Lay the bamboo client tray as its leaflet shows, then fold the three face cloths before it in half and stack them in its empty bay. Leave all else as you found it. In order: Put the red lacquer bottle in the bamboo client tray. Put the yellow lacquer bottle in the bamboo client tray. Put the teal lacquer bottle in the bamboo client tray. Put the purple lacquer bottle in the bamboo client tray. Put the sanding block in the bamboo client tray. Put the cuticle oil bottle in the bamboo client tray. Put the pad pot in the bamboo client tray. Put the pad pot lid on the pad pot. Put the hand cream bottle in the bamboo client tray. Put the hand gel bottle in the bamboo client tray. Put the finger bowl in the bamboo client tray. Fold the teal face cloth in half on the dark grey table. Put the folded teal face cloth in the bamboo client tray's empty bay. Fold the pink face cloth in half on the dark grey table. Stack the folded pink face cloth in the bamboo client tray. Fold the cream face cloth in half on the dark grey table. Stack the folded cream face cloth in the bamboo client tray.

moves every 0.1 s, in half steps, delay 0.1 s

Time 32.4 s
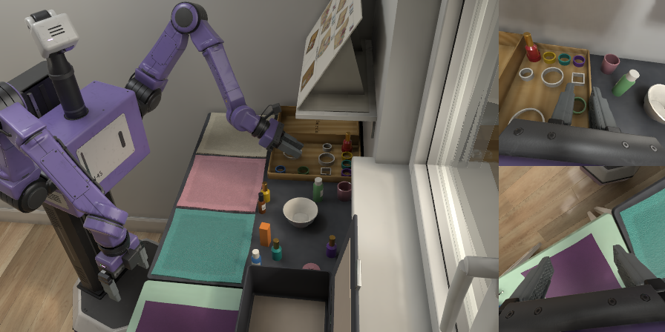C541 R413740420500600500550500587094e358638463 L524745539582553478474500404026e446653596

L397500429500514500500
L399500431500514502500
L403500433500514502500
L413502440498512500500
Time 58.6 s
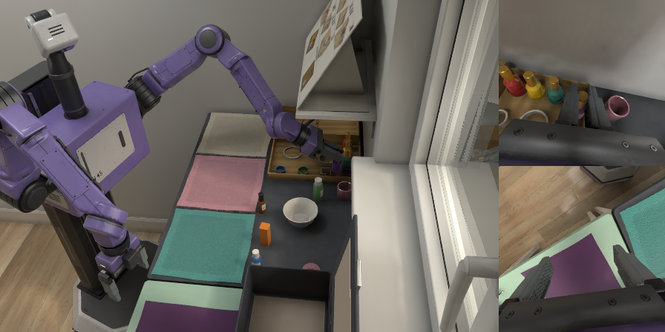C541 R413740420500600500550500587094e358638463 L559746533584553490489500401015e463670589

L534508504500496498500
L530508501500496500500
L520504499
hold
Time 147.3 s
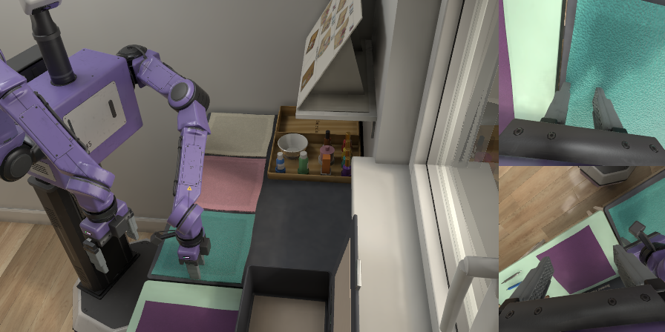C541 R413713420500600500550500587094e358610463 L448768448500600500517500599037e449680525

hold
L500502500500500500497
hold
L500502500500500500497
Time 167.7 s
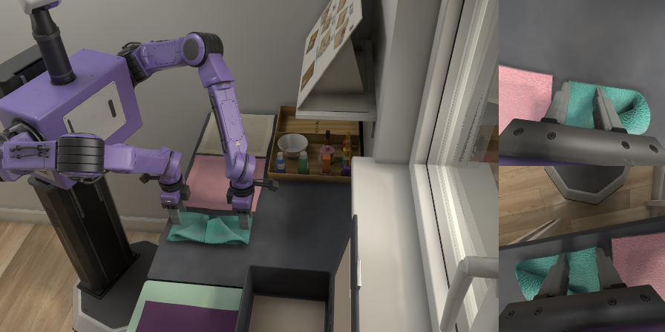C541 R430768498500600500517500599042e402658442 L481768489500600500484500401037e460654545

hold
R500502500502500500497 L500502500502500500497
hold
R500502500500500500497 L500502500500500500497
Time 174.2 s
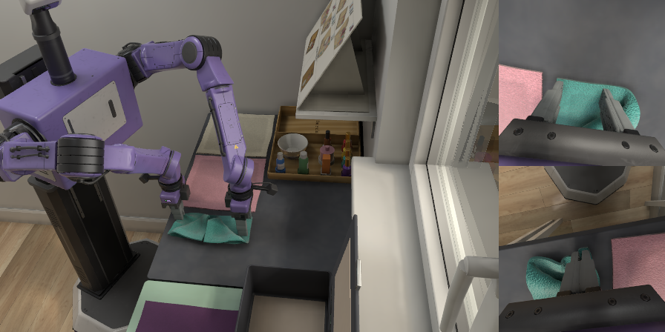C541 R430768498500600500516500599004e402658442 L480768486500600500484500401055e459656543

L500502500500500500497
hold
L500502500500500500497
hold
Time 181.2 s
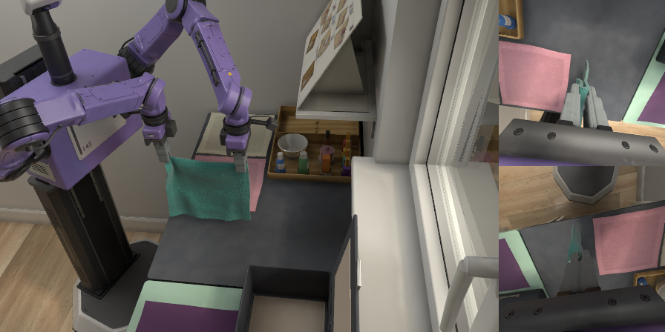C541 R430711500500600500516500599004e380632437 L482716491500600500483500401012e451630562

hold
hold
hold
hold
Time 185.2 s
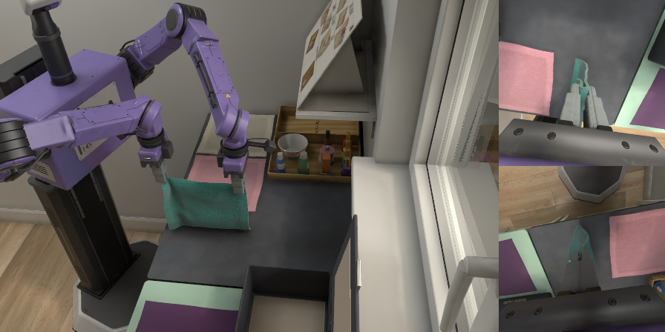C541 R428720486500600500516500599004e376636428 L480725477500600501483501401012e451636550

R489554437e480536457 L489554437
R489556439 L489556439
R491558443 L491558443
R491558445 L491560445
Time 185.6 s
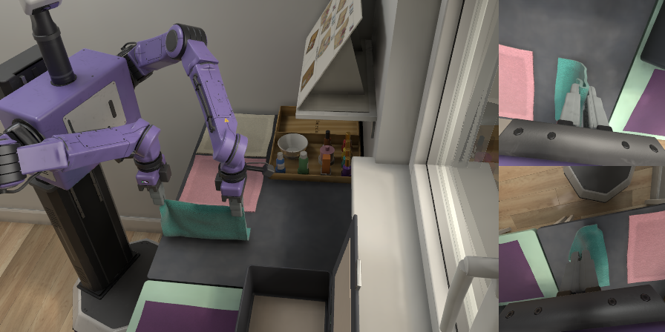C541 R426730475500600500516500599004e372642420 L478735466500600501484501401012e451646539

R490556449 L492556450
R492552454e485536473 L492552454
R492542464 L494542464
R495530474 L495532474
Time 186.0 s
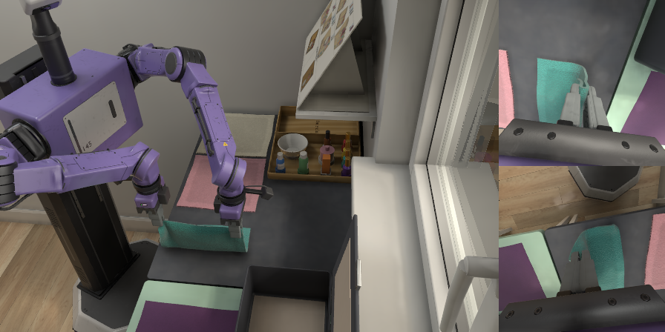C541 R424740466500600500516500599004e369648415 L476745457500600500484500401012e449657530

R497516486 L497516486
L498506494
hold
R500500500
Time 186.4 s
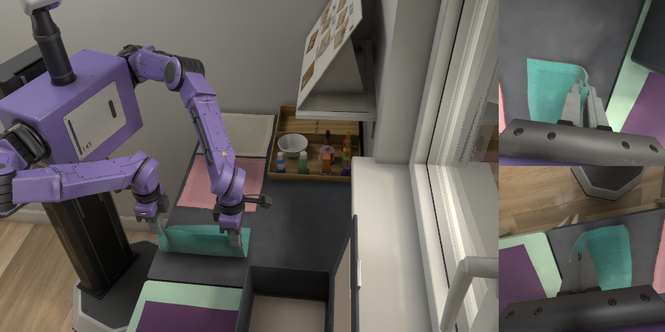C541 R424743463500600500516500599004e368651413 L476748454500600500483500401012e448662527

hold
R500502500 L500502502
R502514508 L502512506
R503528518 L503522512
R505544526 L505536520
R506552532e545524514 L505544524
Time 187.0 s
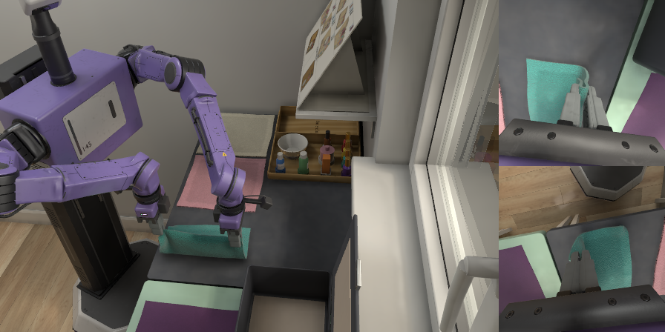C541 R424745464500600500516500599004e370652413 L476750455500600500484500401012e448663527

R506554536 L505544528
R506550538 L505540528
R506546540 L505536530
R506544542 L505534530
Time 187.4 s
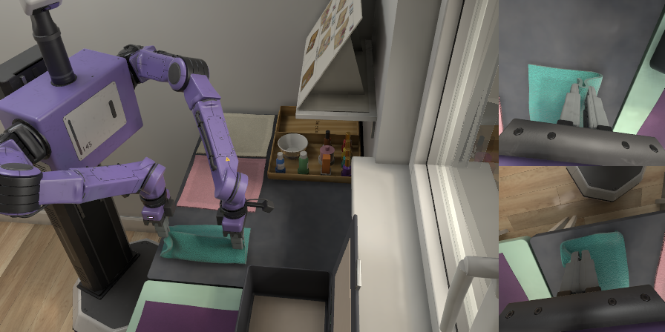C541 R425755470500600499516501599004e378656417 L477758460500600500484500401012e451663529

R506542542 L504532532
R506540540e541528524 L507530530
R506532534 L505524528
R505524526502500500500 L503518520
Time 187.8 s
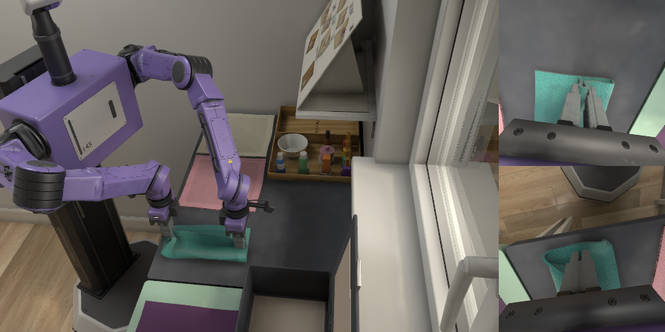C541 R426763478500600499516501599004e387659422 L478764465500600500484500401012e453663531

R501514514 L501512512
hold
R498504502
hold
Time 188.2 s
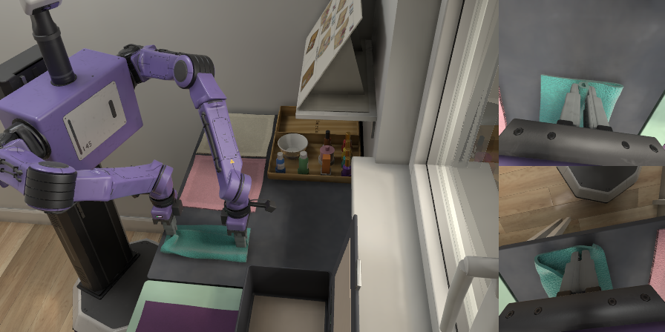C541 R427766481500600500516500599004e390662424 L478766468500600500483500401012e454663532

hold
R494492502 L500492502
R490484502 L500482502
R488476503 L500476502
R488474505 L500474502
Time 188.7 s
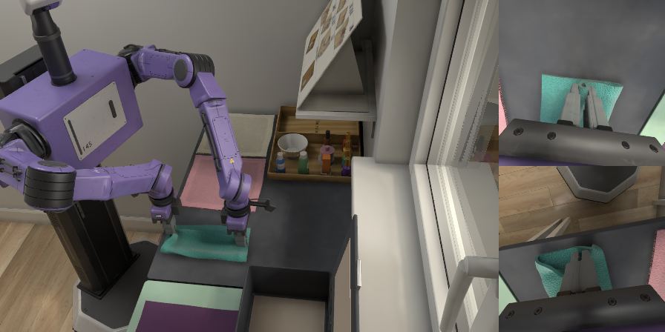C541 R426765481500600500516500599004e390661424 L478765468500600500483500401012e454662533

R488472505 L500476504
R490476506 L502478502
R492484504 L504486502
hold
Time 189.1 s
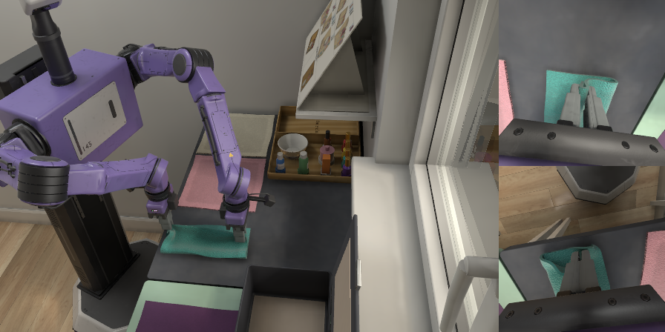C541 R425760482501600500516500599004e388657424 L478761469500600500483500401012e454659534

hold
hold
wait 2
R506500510e508508504 L506502510
R513502517e515510511 L505508518
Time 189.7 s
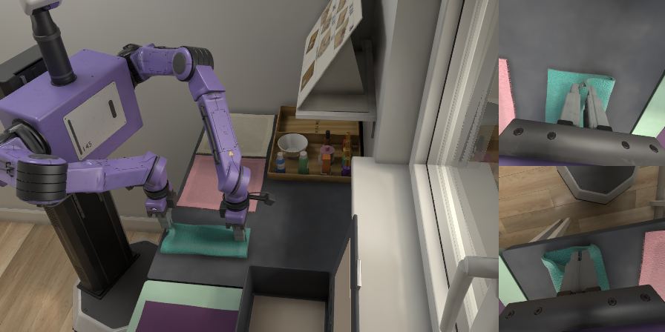C541 R424759482501600500516500599004e388656424 L478760469499600500483500401012e454659534

R517512513e518516509 L505516520
R514522501e514516507 L503522512
R511528489e506520498 L502524502
R509528482e502520494 L500522494
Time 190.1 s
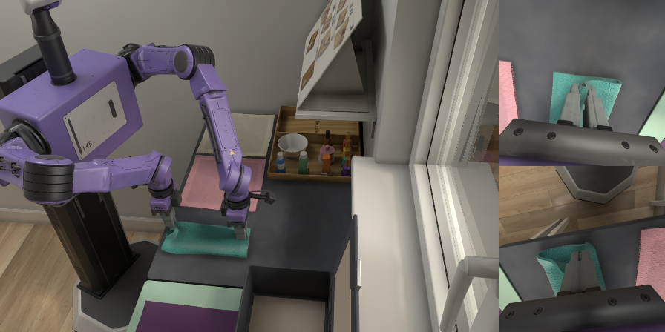C541 R427761484500600500516500599004e390659425 L479763472500600500483500401012e455658535

R509524480e500516494 L497518488
R507520482e498516492 L497516488
R505512488 L498510490
R502506494
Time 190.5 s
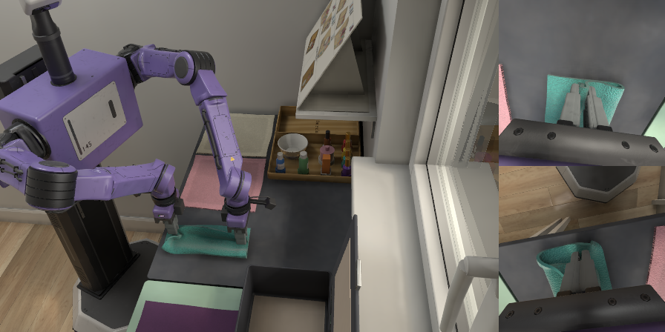C541 R428765481500600500516500599004e390662424 L478766470500600500483500401012e454662534

hold
hold
hold
R500500502500500500540 L500502504500500500540
R500500504500500500540 L502502510500500500540
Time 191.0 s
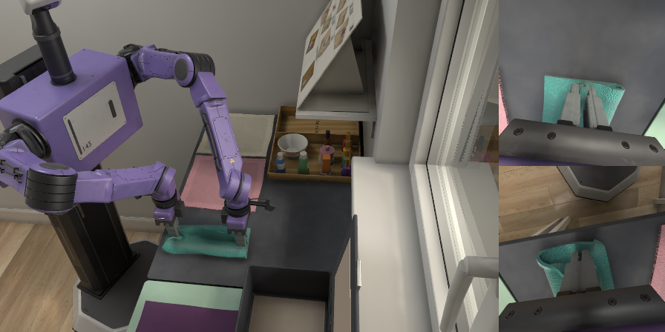C541 R429766480500600500516500599004e390663424 L478767470500600500484500401012e454663533

R500498508500500500540 L503502520500500500540
R499496514500500500517 L507502530500500500540
R497490518 L504500532500500500540
R493482520 L505496526500500500540
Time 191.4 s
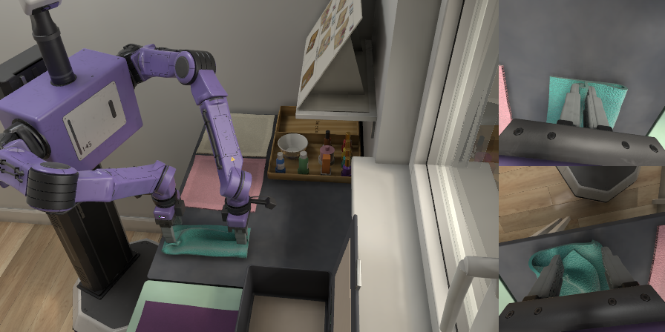C541 R429766481500600500516500599060e391662424 L479767472500600500484500401012e455661535

R487464511 L501482512500500500530
R484448499e476468491 L500468500
R481432485e459460478 L497448484
R479426473e447460471 L497438474
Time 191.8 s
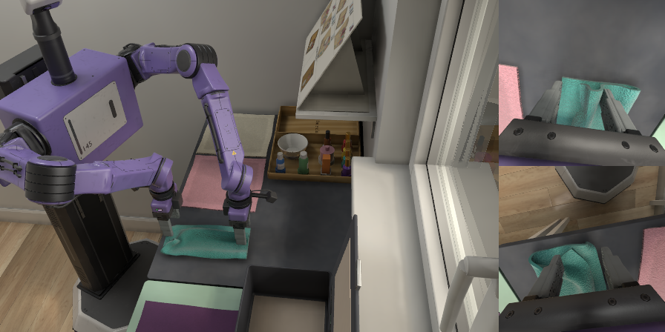C541 R427760484500600500516500599060e390658425 L479765476500600500484500401060e456657537

R482428467e443462471 L497436472
R484440467e447470475 L497446476
R489458475e461480482 L499460482
R493474486 L500476490
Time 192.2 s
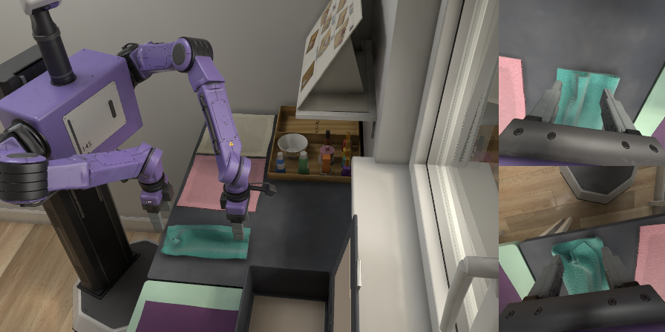C541 R423748478500600500516500599060e380651420 L479754471500600500484500401060e454653537

hold
L500496498
R500500500
hold
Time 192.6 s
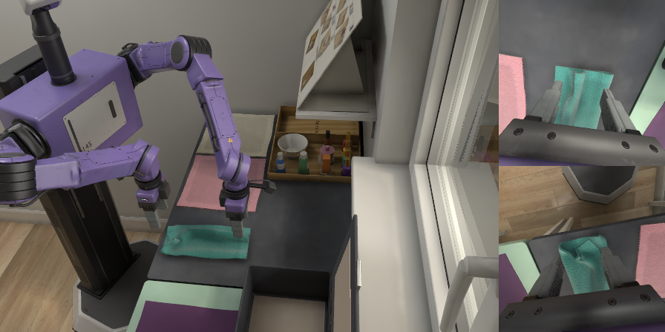C541 R422744477500600500516500599060e377650418 L479751470500600500484500401060e453652537

hold
R504514496500500500497 L500512502500500500471
R510530492 L500524504
R517550489 L498538504
R519560485e524538499 L498546504
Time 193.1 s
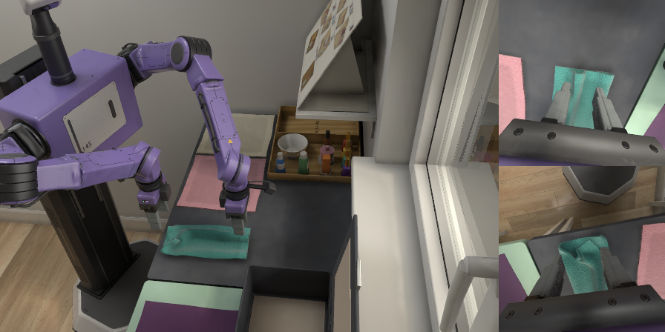C541 R423747476500600500516500599057e378651418 L479752470500600500484500401031e453653537

R519562485e524540499 L500546504
R515556487e520536499 L500540504
R510544492e516528501 L500532502
R506536496e512524501 L498526502
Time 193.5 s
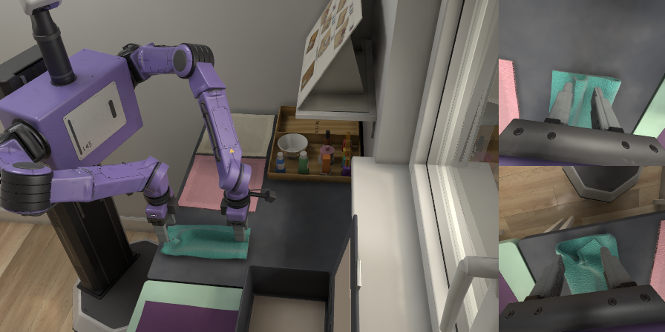C541 R426757473500600500516500599057e382657418 L479760471500600500484500401031e454658535

R502532498e512520503 L500522502
R500532500e512520503 L500522502
R500530500e512516505 L500522500
R500528500e510518502 L500520500
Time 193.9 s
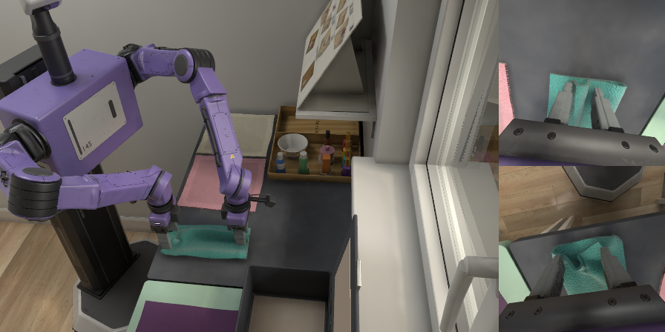C541 R427764473500600500516500599057e384661419 L479765471500600500484500401031e454660534

R500518500 L500512500
hold
hold
hold
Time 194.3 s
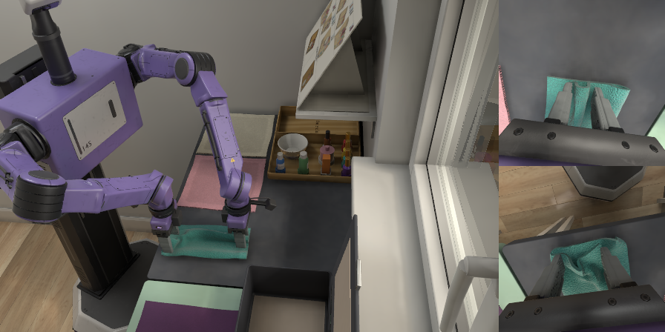C541 R427767473500600500516500599058e386663419 L479767471500600500484500401031e455662534

R500502510500502500535 L502502506500500500528
R499502518 L501502514
R499502522 L503500516
R499502520 L503500516500500500497
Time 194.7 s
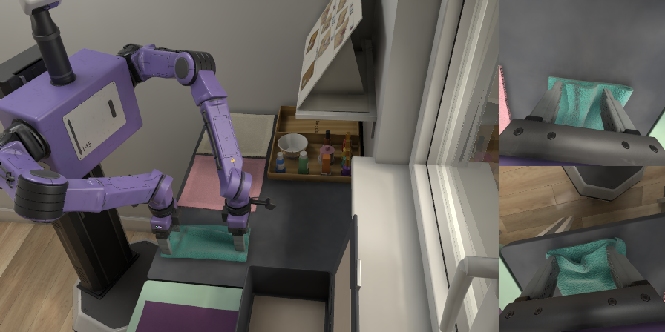C541 R427767474500600500517500599090e386663420 L479767472500600500484500401060e455661534

R499502516 L501500512
R499500512 L502502510
R500500508
hold
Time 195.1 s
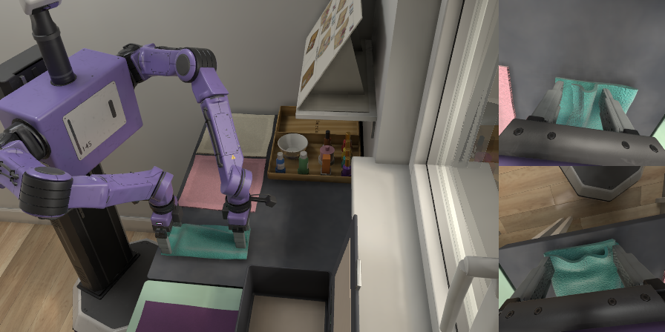C541 R427768477500600500517500599093e388663421 L479767474500600500484500401057e456660536

hold
L500500500502500500503
hold
L500500500500500500500
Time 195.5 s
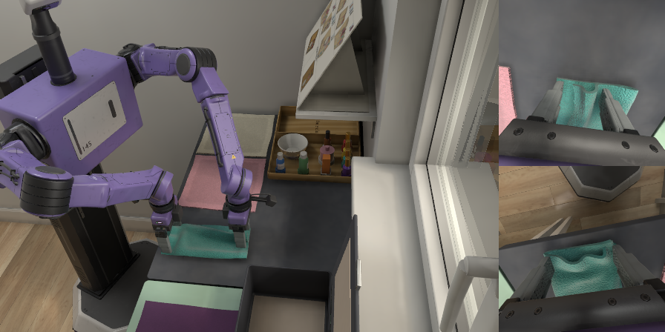C541 R427767477500600500517500599093e388663422 L479768474500600500484500401060e456660536

hold
hold
hold
R500498500 L500500500500500500510
